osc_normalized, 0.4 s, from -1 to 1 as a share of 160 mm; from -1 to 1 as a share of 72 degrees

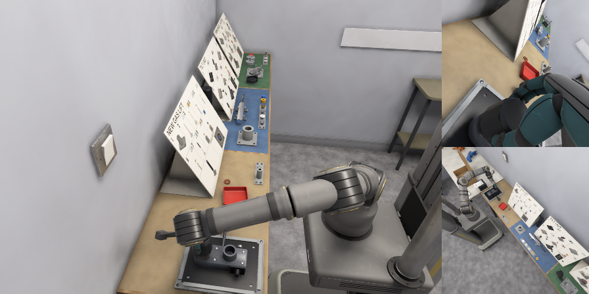R 480 159 97, 0 -1 -100, -12 -99 1, 47, tips 11 6 104, 21 64 105, 5 66 105. Base. Camera 371 668 807, 9 -79 -61, -99 -12 1

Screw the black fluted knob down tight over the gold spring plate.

[0.000, 0.002, -0.002, -0.002, -0.003, -0.182, 0.21, 0.010, 0.000, 0.005, 0.000, 0.000, 0.000, 0.000, 0.000, 0.000, 0.000, 0.000, 0.000]
